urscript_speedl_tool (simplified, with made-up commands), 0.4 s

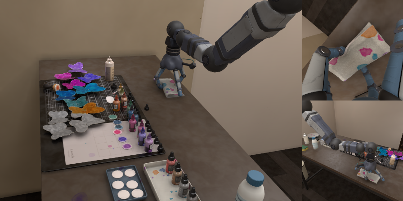R 122 574 1220, 0 100 0, -95 0 -33, 59, tips 0 -35 147, 114 0 129, 0 40 146, -114 0 129. Base. Camera 1489, 3 47 88, 100 -7 0

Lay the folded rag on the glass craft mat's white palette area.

speedl(in_tool([0.000, -0.001, 0.002, 0.00, 0.00, 0.00]), a=5)
rq_move(179)
set_thumb([0.000, 0.013, 0.000])
set_index([0.000, 0.000, 0.000])
set_middle([0.000, -0.010, 0.002])
set_ring([0.000, 0.000, 0.000])
set_base([0.000, 0.000, 0.000])
